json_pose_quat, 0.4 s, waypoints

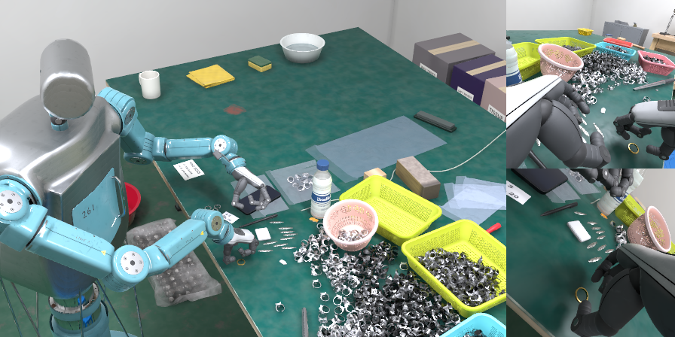R 448 205 15, 0 0 -100, 64 77 0, 20, tips 16 22 106, 17 71 108, 6 43 75. L 435 317 104, 13 -75 -65, -98 -18 0, 21, tips 17 -22 107, 17 -71 108, 6 -44 74. Camera 980 -1091 1311, -29 77 -57, 94 34 -1
{"right": {"position": [0.448, 0.205, 0.015], "rotation": [0.001, 0.339, 0.941, 0.001], "gripper": 0.020, "thumb": [0.016, 0.022, 0.106], "index": [0.017, 0.071, 0.108], "middle": [0.006, 0.043, 0.075]}, "left": {"position": [0.435, 0.317, 0.104], "rotation": [0.271, 0.696, -0.581, 0.322], "gripper": 0.021, "thumb": [0.017, -0.022, 0.107], "index": [0.017, -0.071, 0.108], "middle": [0.006, -0.044, 0.074]}}

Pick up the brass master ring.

{"right": {"position": [0.450, 0.206, -0.003], "rotation": [0.001, 0.339, 0.941, -0.002]}, "left": {"index": [0.016, -0.072, 0.107], "middle": [0.006, -0.044, 0.075]}}
